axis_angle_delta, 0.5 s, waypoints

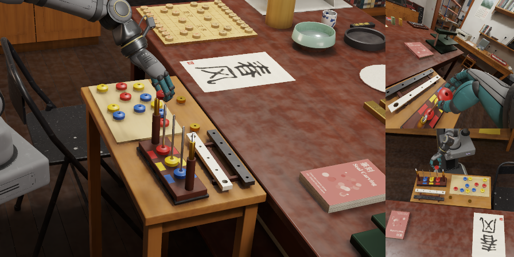R 419 -224 202, 32 -4 -95, -13 -99 -1, 29, tips 13 18 105, 20 59 105, 5 60 105. Base. Camera -472 -1236 944, 60 60 -53, 74 -67 6

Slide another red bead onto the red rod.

position: 0.2 -0.5 -0.8; rotation: -0.92 -0.36 -0.15 0.4; gripper: 2.6; thumb: 0.0 0.3 0.0; index: -0.1 -0.1 0.0; middle: 0.0 -0.2 -0.1
base: 0.0 0.0 0.0
